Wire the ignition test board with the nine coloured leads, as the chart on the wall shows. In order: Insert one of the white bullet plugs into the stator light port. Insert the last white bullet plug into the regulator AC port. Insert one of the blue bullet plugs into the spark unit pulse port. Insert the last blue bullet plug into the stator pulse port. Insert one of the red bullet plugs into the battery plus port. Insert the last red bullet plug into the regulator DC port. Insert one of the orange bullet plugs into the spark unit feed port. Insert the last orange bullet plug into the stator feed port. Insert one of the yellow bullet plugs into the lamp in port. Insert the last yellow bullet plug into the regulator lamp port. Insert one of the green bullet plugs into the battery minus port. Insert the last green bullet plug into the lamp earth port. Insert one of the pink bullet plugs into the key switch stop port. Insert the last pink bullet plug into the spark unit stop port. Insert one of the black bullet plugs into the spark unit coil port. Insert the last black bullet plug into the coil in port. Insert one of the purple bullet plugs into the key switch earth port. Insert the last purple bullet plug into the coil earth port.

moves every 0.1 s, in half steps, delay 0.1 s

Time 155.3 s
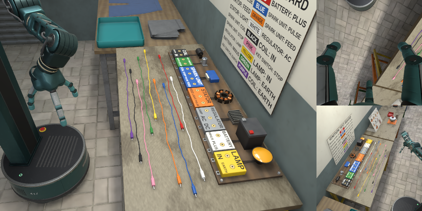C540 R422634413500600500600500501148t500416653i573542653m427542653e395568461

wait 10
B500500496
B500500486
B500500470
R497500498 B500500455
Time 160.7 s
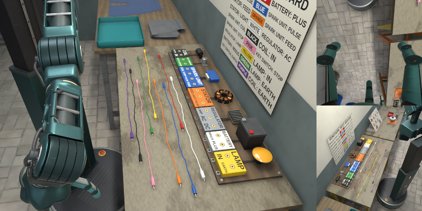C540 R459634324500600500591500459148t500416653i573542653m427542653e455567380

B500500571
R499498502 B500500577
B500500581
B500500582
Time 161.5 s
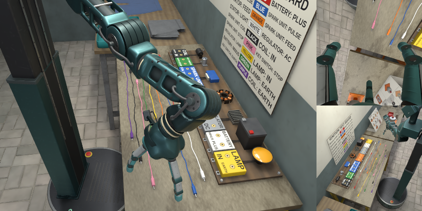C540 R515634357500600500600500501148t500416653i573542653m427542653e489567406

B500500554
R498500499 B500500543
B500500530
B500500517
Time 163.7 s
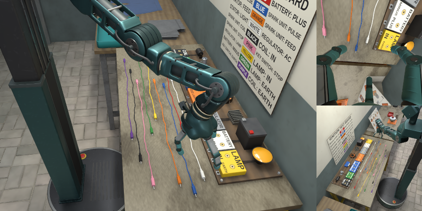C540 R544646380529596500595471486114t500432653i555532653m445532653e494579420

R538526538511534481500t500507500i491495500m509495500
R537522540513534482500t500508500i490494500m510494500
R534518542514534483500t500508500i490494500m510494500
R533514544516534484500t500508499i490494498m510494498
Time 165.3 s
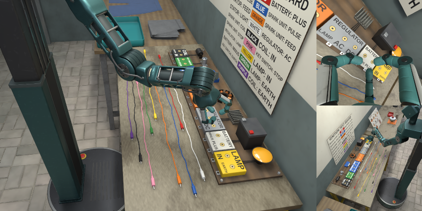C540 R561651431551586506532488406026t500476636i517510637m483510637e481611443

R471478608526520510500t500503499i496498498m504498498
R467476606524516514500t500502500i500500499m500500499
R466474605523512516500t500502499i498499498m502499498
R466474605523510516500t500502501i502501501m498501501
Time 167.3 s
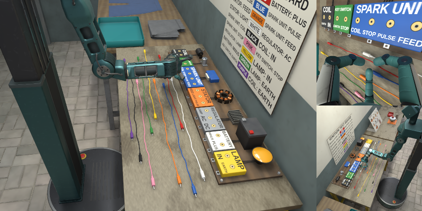C540 R525673524510583555486556418023t500480636i517510637m483510637e452629472

hold
hold
R501514510500506500500
R502528522500512500500
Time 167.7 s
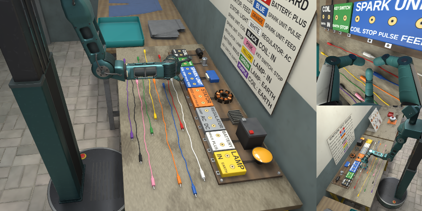C540 R525674524511583555485556419023t500480636i517510637m483510637e451629472

R500540528502516501500
R500540525500516500500
R500538516
R500530509500504500500
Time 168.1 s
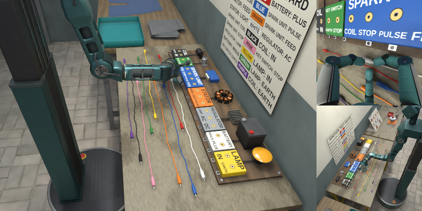C540 R525682529515583553477556420023t500480636i517510637m483510637e449630473

R501516503
hold
Rt500505500i496498500m504498501
hold
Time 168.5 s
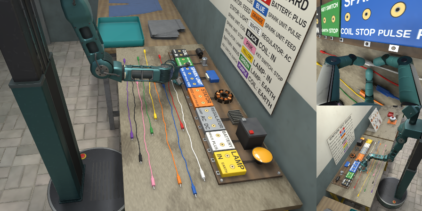C540 R526684530516583554476556421022t500481636i517510636m484509636e449629473

Rt500505500
Rt500504500i496498500m504498500
Rt500504500i496498500m504498500
Rt500504500i496498500
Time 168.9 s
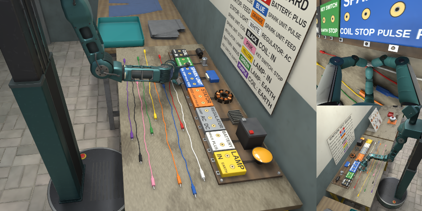C540 R526684529516583554476556421010t500487636i512507636m489506636e449629473

Rt500504500i496498500m504498500
Rt500503498i495497497m504497497
R499500502t500503498m505497497
R499492502i495497496
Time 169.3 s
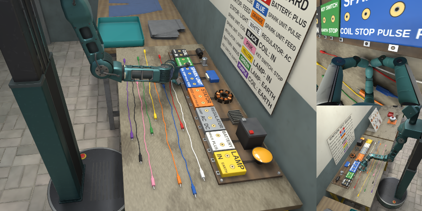C540 R526684529516583554476556421006t500490635i511506637m490506636e449629473

R499482502t500502499i494497496m505497497
R500474500t500502499i494496495m506497496
R500468500t500502499i494497496m506496496
R501466498i494496495m507496495
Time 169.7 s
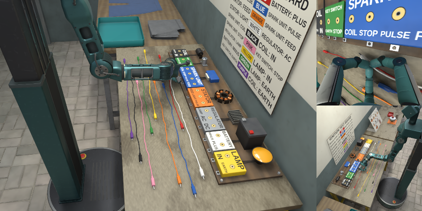C540 R525679530516583554476556421003t500492634i509505636m491505636e448630473

R500474500t500502499i493496495
R500486500t500503499i492495494m508495494
Rm509495494
Rt500503499i490494493m510494493
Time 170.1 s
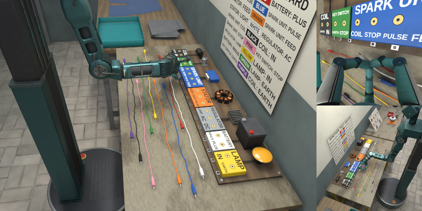C540 R525676530516583554476556421002t500494633i509505636m491505636e448630473

Rt500504498i490494492m511494492
R503490499498496496500i489493491m512493491
R504472498492490493500t500505497i488493490m512493490
R507458492486484488500i487493490m513492490
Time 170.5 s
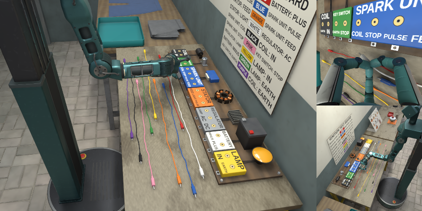C540 R526673529516584552480555419002t500494633i509505637m491505637e448630473

R509456489481478485500t500506497i486492489m514492489
R512458484480474482500t500506496i486492488m514492488
R513460482479474481500t500507495i485491487m515491487
R515462478479474481500i484491486m516491486
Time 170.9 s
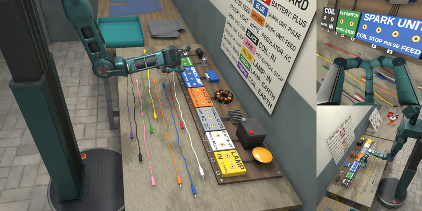C540 R528665526519588543501544410001t500494634i509505637m491505637e452629474

R515464478478474483500
R515466478476472482500t500508494i483490485m517490485
R515470478476472482500t500509494m518490484
R515472478479474481500
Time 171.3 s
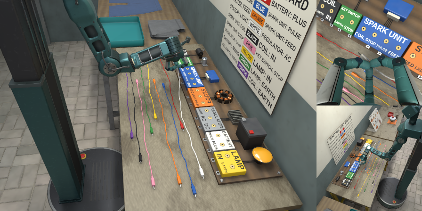C540 R531658521524592533523527407001t500495633i509505637m491505637e459627475

R516472477479474481500
R514474476478472483500
R516474477478472483500
R516476477477474480500i482490484
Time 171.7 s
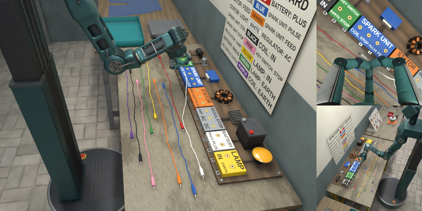C540 R534652516531592524543509410001t500495634i509505637m491505637e464625476

R517478475478476478500
R516482472480478475500
R517484470481480473500
R517486470480482470500
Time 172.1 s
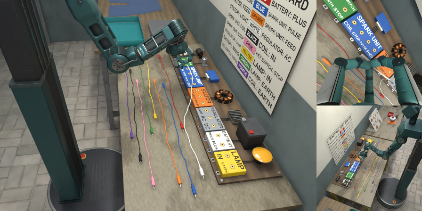C540 R538648510544588517557487419000t500495634i509505637m491505637e465625476

R516490472481484469500
R516494472480484470500
R519494471479482472500t500509493
R519498471478480474500
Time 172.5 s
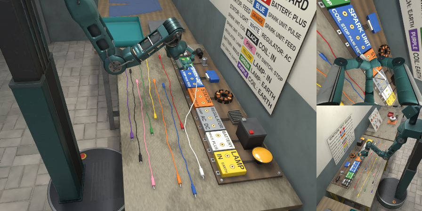C540 R542646504560579511561464430000t500495634i509505637m491505637e462626475

R517502470476480477500m518489484
R517504470475480479500
R517504470474478481500
R519508471473476482500
